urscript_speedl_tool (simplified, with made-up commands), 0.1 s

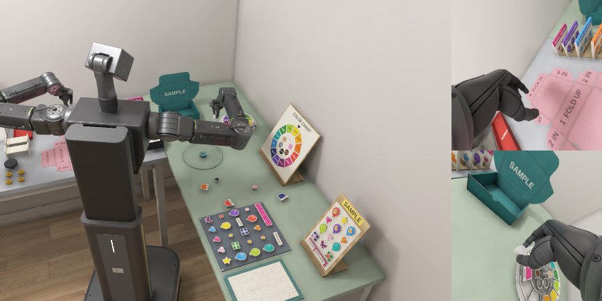R 3 1158 1691, -1 100 0, -38 0 93, 9, tips 13 23 104, 13 52 105, 5 38 53, -8 36 47, -19 35 43. L -690 1067 1593, 0 100 0, -4 0 -100, 23, tips 12 -14 105, 12 -64 106, 5 -36 62, -9 -34 55, -18 -33 50. Base. Camera 1265, 3 64 77, 100 -5 0

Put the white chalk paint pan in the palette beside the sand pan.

right: speedl(in_tool([-0.244, 0.058, 0.051, 0.00, 0.03, 1.03]), a=5)
right: rq_move(255)
right: set_thumb([0.000, 0.000, 0.000])
right: set_index([0.000, 0.000, 0.000])
right: set_middle([0.000, 0.000, 0.000])
right: set_ring([0.000, 0.000, 0.000])
right: set_little([0.000, 0.000, 0.000])
left: speedl(in_tool([0.000, 0.000, 0.000, 0.00, 0.00, 0.00]), a=5)
left: rq_move(181)
left: set_thumb([0.000, 0.000, 0.000])
left: set_index([0.000, 0.000, 0.000])
left: set_middle([0.000, 0.000, 0.000])
left: set_ring([0.000, 0.000, 0.000])
left: set_little([0.000, 0.000, 0.000])
set_base([0.000, 0.000, 0.00])
